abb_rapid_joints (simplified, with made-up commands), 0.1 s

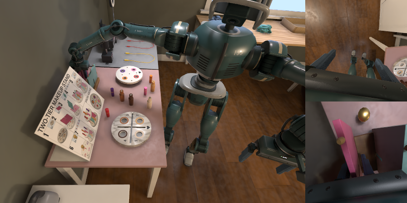R joints 102 98 -147 40 -55 62 98, 109 -793 76, -2 0 -100, -27 96 0, 29. L joints 107 37 -99 86 -77 93 -132, 513 188 324, 0 0 -100, 0 -100 0, 110. Torso joints 444. Base. Camera 833 -130 836, -66 -14 -74, -30 95 8
T_ROB_R: MoveAbsJ [102.0,98.0,-146.7,39.8,-55.0,61.9,98.0], v10, fine, tool0;
T_ROB_R: g_MoveTo 28.5;
T_ROB_L: MoveAbsJ [107.1,36.8,-98.5,85.8,-76.6,92.8,-131.7], v10, fine, tool0;
T_ROB_L: g_MoveTo 110.0;
Set_torso [443.7];
Set_base [0.0,0.0,0.0];

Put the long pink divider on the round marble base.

T_ROB_R: MoveAbsJ [86.3,92.8,-148.3,38.1,-35.3,57.2,92.2], v800, fine, tool0;
T_ROB_L: MoveAbsJ [107.1,36.8,-98.5,85.8,-76.6,92.8,-131.6], v20, fine, tool0;
Set_base [0.0,0.1,0.0];
